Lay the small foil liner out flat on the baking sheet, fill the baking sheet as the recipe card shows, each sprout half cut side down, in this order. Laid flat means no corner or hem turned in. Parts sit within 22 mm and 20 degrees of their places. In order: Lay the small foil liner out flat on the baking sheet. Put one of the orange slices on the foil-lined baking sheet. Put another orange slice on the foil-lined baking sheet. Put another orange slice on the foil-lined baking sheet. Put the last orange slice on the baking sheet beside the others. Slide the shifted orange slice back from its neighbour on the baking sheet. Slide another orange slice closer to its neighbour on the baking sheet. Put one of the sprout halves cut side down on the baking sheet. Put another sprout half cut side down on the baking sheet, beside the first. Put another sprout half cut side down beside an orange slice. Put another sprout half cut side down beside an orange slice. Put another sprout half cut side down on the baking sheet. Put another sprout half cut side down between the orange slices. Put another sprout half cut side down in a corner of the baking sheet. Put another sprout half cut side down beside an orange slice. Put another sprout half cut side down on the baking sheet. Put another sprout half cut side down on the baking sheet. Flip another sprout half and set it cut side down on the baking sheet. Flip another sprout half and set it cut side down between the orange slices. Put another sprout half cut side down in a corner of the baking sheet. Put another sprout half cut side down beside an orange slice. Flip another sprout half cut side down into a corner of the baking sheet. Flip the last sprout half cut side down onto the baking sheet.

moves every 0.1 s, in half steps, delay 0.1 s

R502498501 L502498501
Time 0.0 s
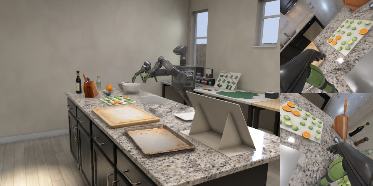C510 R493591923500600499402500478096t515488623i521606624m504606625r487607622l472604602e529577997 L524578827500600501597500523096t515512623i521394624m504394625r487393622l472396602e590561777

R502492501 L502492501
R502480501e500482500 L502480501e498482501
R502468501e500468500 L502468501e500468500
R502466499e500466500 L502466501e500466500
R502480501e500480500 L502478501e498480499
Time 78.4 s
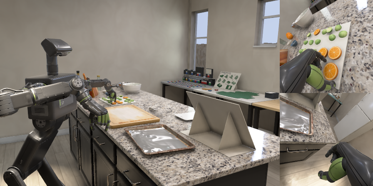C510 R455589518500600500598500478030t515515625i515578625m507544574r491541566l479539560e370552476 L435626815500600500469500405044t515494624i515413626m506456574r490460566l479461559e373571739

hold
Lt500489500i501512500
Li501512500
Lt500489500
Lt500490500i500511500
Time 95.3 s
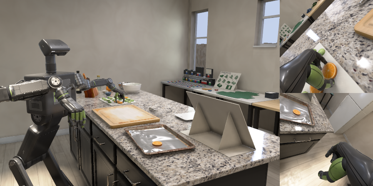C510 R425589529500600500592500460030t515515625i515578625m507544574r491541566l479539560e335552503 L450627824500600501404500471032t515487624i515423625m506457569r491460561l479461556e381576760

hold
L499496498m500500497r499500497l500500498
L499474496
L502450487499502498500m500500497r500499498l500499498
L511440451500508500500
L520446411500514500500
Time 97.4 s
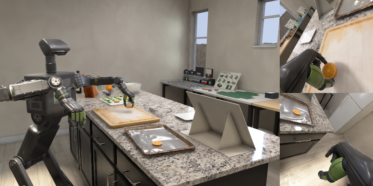C510 R425589529500600500592500460030t515515625i515578625m507544574r491541566l479539560e335552503 L478614724500600501411500546032t515486624i515424625m506455562r490458556l478458551e387569762

L534496372500534500500
L534496370500534500500
L534496370498532499500
L534494372498532499500
L532494372499532498500
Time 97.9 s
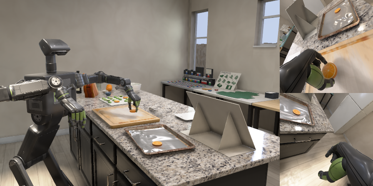C510 R425589529500600500592500460030t515515625i515578625m507544574r491541566l479539560e335552503 L488614689499600501430499571032t515486624i515424625m506455562r490458556l478458551e416559756

L534494370499530498500e609462423
L534494372499530498500e601460415
L534492372499528498500e594468405
L530494373498528501500
L532494372498526501500
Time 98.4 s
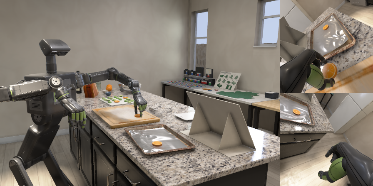C510 R426590529500600500592500460030t515515625i515578625m507544574r491541566l479539560e335552503 L498613654500600501453499588032t515486624i515424625m506455562r490458556l478458551e445550735

L532494372498524499500
L532494372499524498500
L532496379499522498500e545514375
L529496390498516499500e531512383
L525496406498510499500
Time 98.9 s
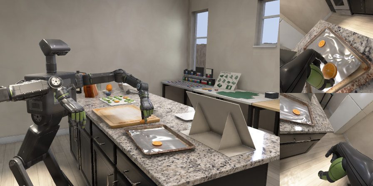C510 R425589529500600500592500460030t515515625i515578625m507544574r491541566l479539560e334552503 L508613619499600501475499597032t515486624i515424625m506455562r490458556l478458551e462551704

L518494431
L511496457
L505496482
L501498498
hold
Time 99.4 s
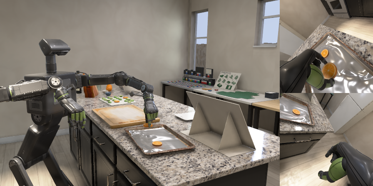C510 R425590529500600500592500460030t515515625i515578625m507544574r491541566l479539560e334552503 L513613602500600501479499598032t515486624i515424625m506455562r490458556l478458551e465553685

hold
hold
hold
L497498505
L498498507
hold
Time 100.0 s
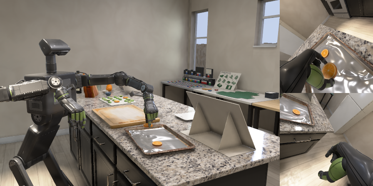C510 R425590529500600500592500460030t515515625i515578625m507544574r491541566l479539560e334552503 L513613602500600500479500598032t515486624i515424625m506455562r490458556l478458551e465553685

hold
hold
L493512506500508500500
L488530510500518500500
L490544509500524500500
L493550506498524501500
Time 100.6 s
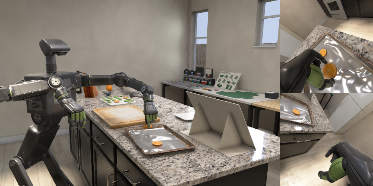C510 R425590529500600500592500460030t515515625i515578625m507544574r491541566l479539560e334552503 L511617603500600501488499599032t515486624i515424625m506455562r490458556l478458551e465558685

L497548503498516501500
L499536502t500491499i501509499r500499500
L497520503t500497500i500503500r500499500
Lt500501500i500499500r500501500
Lt500503500i500497500r500501500
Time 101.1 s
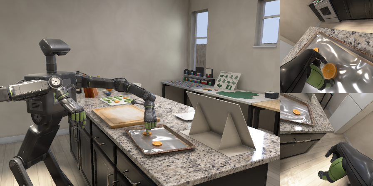C510 R425590529500600500592500460030t515515625i515578625m507544574r491541566l479539560e334552503 L511627604500600500497500600033t515487625i515423625m506455562r490457556l478458551e464564683

Lt500505500i500495500
Lt500506500i500493500m500501505r500502503l501502502
Lt500503500m500502507r500501506l500501503
Li500497500m500501508r500501506l501502505
L499494502t500499500m500500506l500501503
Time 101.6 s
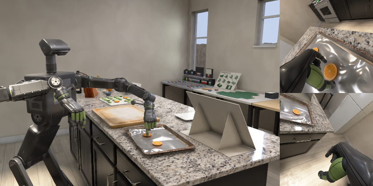C510 R425590529500600500592500460030t515515625i515578625m507544574r491541566l479539560e334552503 L511627604500600500497500600042t515493625i515415625m506456568r490460560l478459553e464564683

L497472505t500499500m500500505r500500502l500500502e501478502
L496450514500498500500t500501500i500498500r500500502l500500502
L485444550499490498500t500502500r500500502
L474456591500480500500r500500502
L467470619500474500500r500500502l500500502
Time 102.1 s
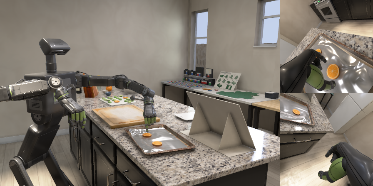C510 R425590528500600500592500460030t515515625i515578625m507544574r491541566l479539560e334551503 L510619607500600500494500600042t515493625i515414625m506457574r490460564l478460557e464558690

L463488627500470500500e461470627
L464500631501468502500e450476622
L462502629501466502500l501501501
L465498624501464502500
L465500624501462502500
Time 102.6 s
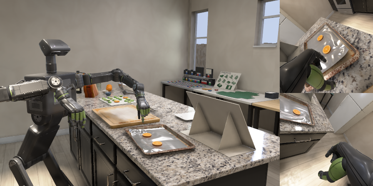C510 R425589529500600500592500460030t515515625i515578625m507544574r491541566l479539560e334552503 L499616644500600500463501593044t515494625i515413625m506457574r490460566l479461560e448551731

L466498620502462499500
L466498616502464499500
L467500611501464502500
L469500609501464502500
L469500609502464501500
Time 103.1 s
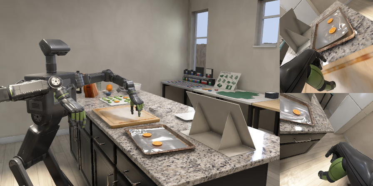C510 R425589529500600500592500460030t515515625i515578625m507544574r491541566l479539560e335552503 L491616672500600499436501577044t515494625i515413625m506457574r490460566l479461560e428556750

L470498606502464501500
L469498604500462500500e402534534
L469498602500462500500e405534525
L469500602501464502500e409530517
L470500600501464502500e419528508
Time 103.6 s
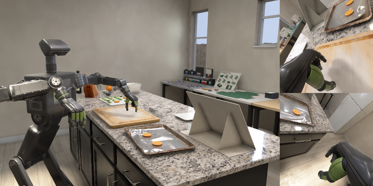C510 R425589529500600500592500460030t515515625i515578625m507544574r491541566l479539560e335552503 L483615701500600499413501550044t515494625i515413625m506457574r490460566l479461560e402565760

L470498600500464500500
L470498600502464499500
L470500600502464501500
L470500600501462502500e442514494
L471498602500462500500e445516491
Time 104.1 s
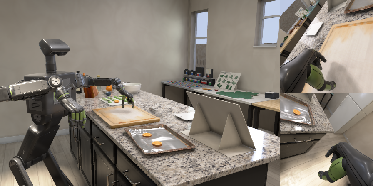C510 R425589529500600500592500460030t515515625i515578625m507544574r491541566l479539560e335552503 L475616729500600500402500518044t515494625i515413625m506457574r490460566l479461560e380570761

L470498600500464500500e447514490
L469498602502464499500e456508490
L471498604502464499500e464504491
L470500606501462502500e469504492
L470500606501462502500e477502494
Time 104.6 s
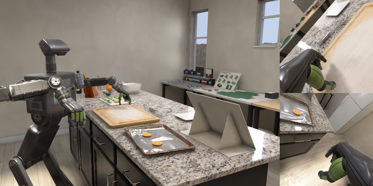C510 R425589529500600500592500460030t515515625i515578625m507544574r491541566l479539560e335552503 L466616760500600500402500480044t515494625i515413625m506457574r490460566l479461560e365573758

L467498611500462500500e482500495
L468498615500464500500e489500497
L467498618500464500500e496498499
L466498620502464499500e502496501
L464498622502466501500e514498504
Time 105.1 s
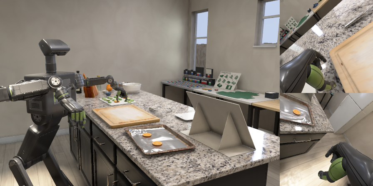C510 R425589529500600500592500460030t515515625i515578625m507544574r491541566l479539560e335552503 L457616788500600499413500450044t515494625i515413625m506457574r490460566l479461560e363573757

L465498624502466501500
L467498624502468499500
L468500621502472499500
L470500608502478499500
L476502590502486499500
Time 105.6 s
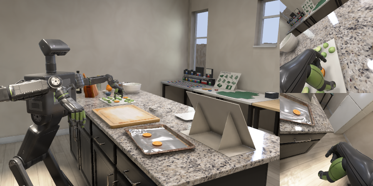C510 R425589529500600500592500460030t515515625i515578625m507544574r491541566l479539560e335552503 L447616822500600499432499426044t515494625i515413625m506457574r490460566l479461560e370572760

L483508563502492499500
L492512538
L498506515502500501500
L501500504
hold
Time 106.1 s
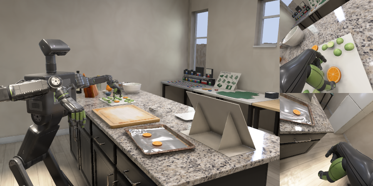C510 R425589529500600500592500460030t515515625i515578625m507544574r491541566l479539560e335552503 L442618838500600499438500421044t515494625i515413625m506457574r490460566l479461560e379571761

hold
hold
hold
L501496496
L502496493
hold
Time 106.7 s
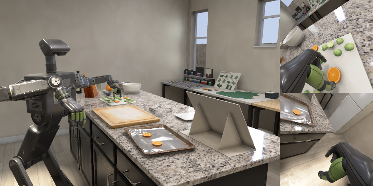C510 R425589529500600500592500460030t515515625i515578625m507544574r491541566l479539560e335552503 L443618838500600500438500422044t515494625i515413625m506457574r490460566l479461560e379571761

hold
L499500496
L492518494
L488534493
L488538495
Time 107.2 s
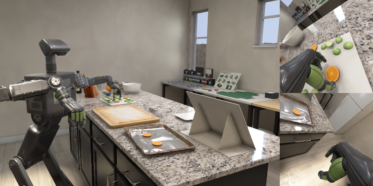C510 R425589529500600500592500460030t515515625i515578625m507544574r491541566l479539560e335552503 L442621837500600500438500422044t515494625i515413625m506457574r490460566l479461560e378572761

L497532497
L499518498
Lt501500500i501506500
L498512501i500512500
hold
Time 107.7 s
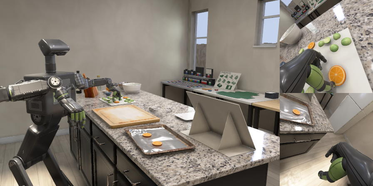C510 R425589529500600500592500460030t515515625i515578625m507544574r491541566l479539560e335552503 L441625836500600499438499422042t514494624i515416625m506457574r490460566l479461560e378574760

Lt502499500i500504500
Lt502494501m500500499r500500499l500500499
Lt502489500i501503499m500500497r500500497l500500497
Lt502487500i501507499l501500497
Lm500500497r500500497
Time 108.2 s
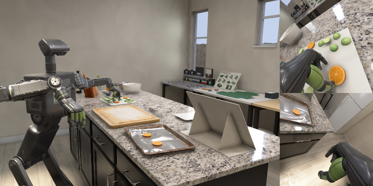C510 R425589529500600500592500460030t515515625i515578625m507544574r491541566l479539560e335552503 L441626836499600499438499422036t514492624i515425625m506457572r490460564l479461558e378574760

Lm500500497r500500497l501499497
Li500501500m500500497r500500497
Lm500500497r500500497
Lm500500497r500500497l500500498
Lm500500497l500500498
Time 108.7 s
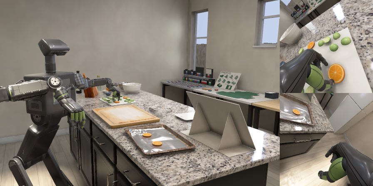C510 R425589529501600500592500460030t515515625i515578625m507544574r491541566l479539560e335552503 L441626836499600499438499422030t514488624i516430625m506456568r490460560l479460554e378574760

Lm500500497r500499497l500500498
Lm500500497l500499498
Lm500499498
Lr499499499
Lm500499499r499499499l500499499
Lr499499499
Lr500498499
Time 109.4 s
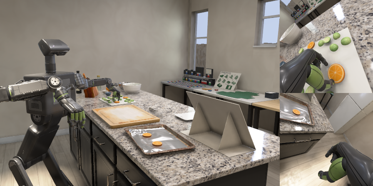C510 R425589529501600500592500460030t515515625i515578625m507544574r491541566l479539560e335552503 L441626836499600499438499422030t514488624i516430625m506455563r490458556l478459551e378574760

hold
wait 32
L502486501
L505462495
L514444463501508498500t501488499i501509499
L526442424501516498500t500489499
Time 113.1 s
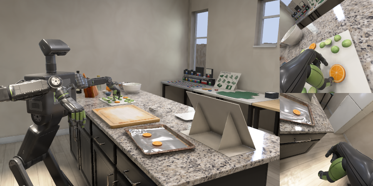C510 R425589530500600500592500460030t515515625i515578625m507544574r491541566l479539560e335552503 L442621835500600499437499422024t515481624i516430625m506455563r490457556l478458551e376573760

L534458393502520499500t499500501i499498501m500501512r500503510l501502509
L540480378500524500500t499503501m500501511e462508490
L544496377500526500500
L546500377500526500500t500501500r500500502l500500502
L546500377498528501500m500500501r500500501l500500501
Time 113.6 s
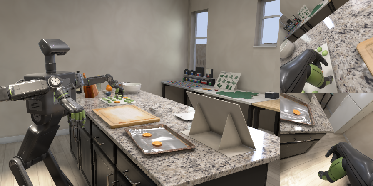C510 R425589529500600500592500460030t515515625i515578625m507544574r491541566l479539560e335552503 L452614806501600501423501437020t515478624i515429625m506456573r490460565l479461559e365572758

L544498375498530501500m500500501e500502500
L544498375498532501500e509504502
L544498377500532500500e516502504
L545498375500534500500e527498507
L544498377500534500500e538498508
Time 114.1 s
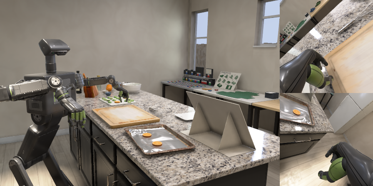C510 R425589529500600500592500460030t515515625i515578625m507544574r491541566l479539560e335552503 L464614773501600501408501461020t515478624i515429626m506457574r490460566l479461560e365573758

L544498377498534501500e546494510
L546496377498536501500e553494510
L544498377500536500500e561488510
L544498377500536500500e569488507
L542498378500536500500
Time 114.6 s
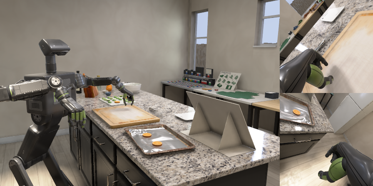C510 R425589529500600500592500460030t515515625i515578625m507544574r491541566l479539560e335552503 L477615740500600501400500493020t515478624i515429626m506457574r490460566l479461560e378571761

L544496377499536498500
L542498378500536500500
L542498378498536501500
L543496380498536499500
L542496378499536498500
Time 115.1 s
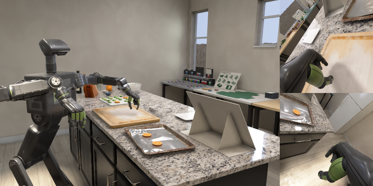C510 R425589529500600500592500460030t515515625i515578625m507544574r491541566l479539560e335552503 L489615706500600500404500527020t515478624i515429626m506457574r490460566l479461560e402564760

L542496378500536500500
L542498378500534500500
L542496378499534498500
L542496376498534499500e596468427
L540494378498532499500e589468419
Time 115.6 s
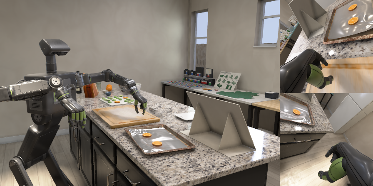C510 R426589529500600500592500460030t515515625i515578625m507544574r491541566l479539560e335552503 L501615673500600500418499557020t515478624i515429626m506457574r490460566l479461560e431555748

L541494380499530498500e581474412
L540496378499530498500e578486401
L542496378499530498500e570494395
L541496380499526498500e561506391
L541496380498524499500e549512388
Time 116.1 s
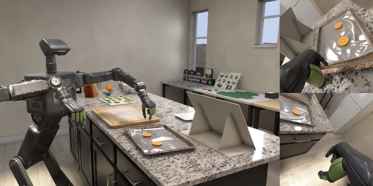C510 R426589529500600500592500460030t515515625i515578625m507544574r491541566l479539560e334551503 L515614637500600501439499579020t515478624i515429626m506457574r490460566l479461560e457550716

L541498382498524499500e542518378
L541502387499522498500
L532520408499516498500
L523540433498512499500
L513548467
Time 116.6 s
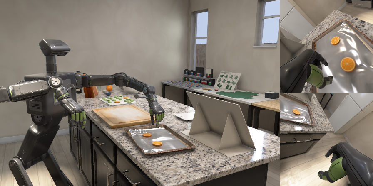C510 R425590529500600500592500460030t515515625i515578625m507544574r491541566l479539560e334552503 L524619609500600500455500589020t515478624i515429626m506457574r490460566l479461560e465558686

L507540494t500506500i500494500
L502522508t500514500i500486500
Lt500513500
hold
hold
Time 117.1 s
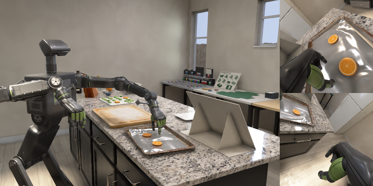C510 R425589529500600500592500460030t515515625i515578625m507544574r491541566l479539560e334552503 L525625608500600500455501589039t515490624i515416626m506456574r490460566l479461560e465562684

hold
L499494502
L499476502
L499456502
L497438503e502466499
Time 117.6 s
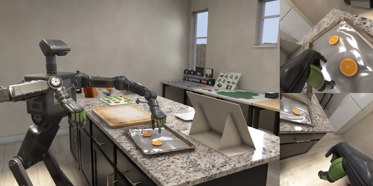C510 R425590529500600500592500460030t515515625i515578625m507544574r491541566l479539560e334552503 L526622607501600499455501589041t515492624i515415626m506456574r490460566l479461560e465561684

Re502496499 L497430503e501460498
L499438502500500500500
L495464504
L499474502
L499492502
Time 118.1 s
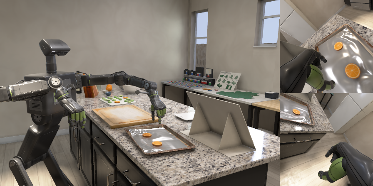C510 R425590529500600500592500460030t515515625i515578625m507544574r491541566l479539560e334552503 L525608607500600500455501589041t515492624i515415626m506456574r490460566l479461560e465553685

hold
hold
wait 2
L497498505
L496498507
hold
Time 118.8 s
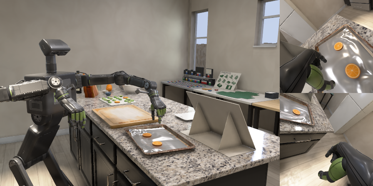C510 R425590529500600500592500460030t515515625i515578625m507544574r491541566l479539560e334552503 L525608608500600500455500589041t515492624i515415626m506456574r490460566l479461560e465553685

hold
hold
L489498526500494500500t501502500i500498500
L480500554500488500500
L471500587500480500500t500502500i500498500
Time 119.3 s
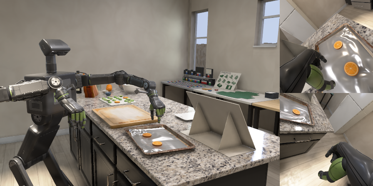C510 R425590528500600500592500460030t515515625i515578625m507544574r491541566l479539560e334552503 L524608611500600500452500588042t515492624i515414626m506456574r490460566l479461560e464552689

L460502609500474500500
L457502620500468500500e461470617
L457502620501464502500e455480606
L458502616501462502500e449490600
L459504613501462502500
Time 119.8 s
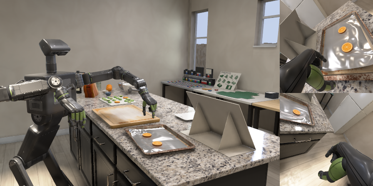C510 R425589529500600500592500460030t515515625i515578625m507544574r491541566l479539560e334552503 L513609641501600500430501571044t515494624i515413626m506456574r490460566l479461560e456546718

L462502607501464502500
L463502604502464499500
L464502600502464499500
L465504597501464502500
L465502595501462502500
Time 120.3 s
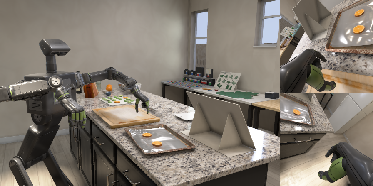C510 R425589529500600500592500460030t515515625i515578625m507544574r491541566l479539560e334552503 L502610671501600499409501540044t515494624i515413626m506456574r490460566l479461560e436551744

L467502595502462501500
L466502593502462501500
L467502590501464502500
L467500588500464500500
L467502588502464501500
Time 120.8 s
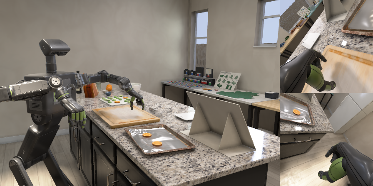C510 R425589529500600500592500460030t515515625i515578625m507544574r491541566l479539560e335552503 L493611696501600499400501506044t515494624i515413626m506456574r490460566l479461560e417559756

L467502588502462501500
L466502587500464500500e435534519
L466502587500464500500e437536514
L468502584501464502500e443530510
L468500584501462502500
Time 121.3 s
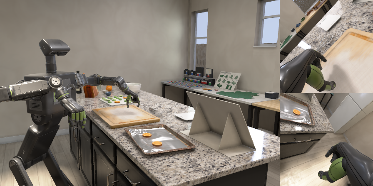C510 R425589529500600500592500460030t515515625i515578625m507544574r491541566l479539560e335552503 L484612720500600500404500472044t515494624i515413626m506456574r490460566l479461560e399568760

L468502584500464500500
L468502586502464499500
L468500586500464500500e452518501
L467502588501462502500e460522497
L467502588501462502500
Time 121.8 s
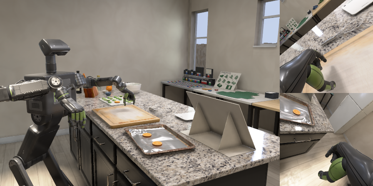C510 R425590529500600500592500460030t515515625i515578625m507544574r491541566l479539560e335552503 L476612741501600499417500444044t515494624i515413626m506456574r490460566l479461560e388572761

L467500588500464500500
L467502588500464500500
L466502591501464502500
L466502593502462501500e476510496
L465502595502462499500e480512495
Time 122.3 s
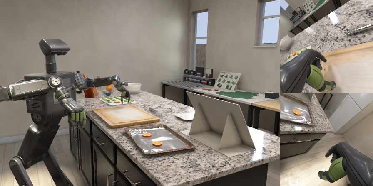C510 R425589529500600500592500460030t515515625i515578625m507544574r491541566l479539560e335551503 L467613765500600499441499419044t515494624i515413626m506456574r490460566l479461560e378575760

L463502598500462500500e480506497
L463502602500464500500e491502498
L461502605500464500500e496502499
L460502609500464500500e500498500
L460502615502464499500e507496502
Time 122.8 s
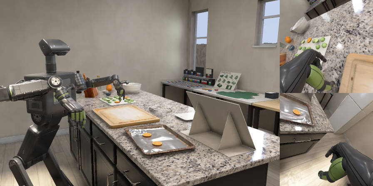C510 R425589529500600500592500460030t515515625i515578625m507544574r491541566l479539560e335552503 L457614793500600499473499404044t515494624i515413626m506456574r490460566l479461560e374577759

L459502618502466499500e516494504
L458502616502468501500
L462502607502474499500
L469506588502482499500
L478510562
